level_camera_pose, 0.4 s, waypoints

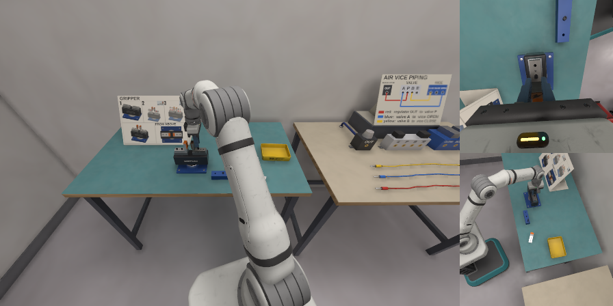R -164 511 656, 0 100 0, 1 0 -100, 19. Base. Head -17 41. Camera 669, 0 66 75, 100 0 0
R459628414500600500501500400019 B500500500 E500500

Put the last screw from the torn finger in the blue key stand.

R459634414
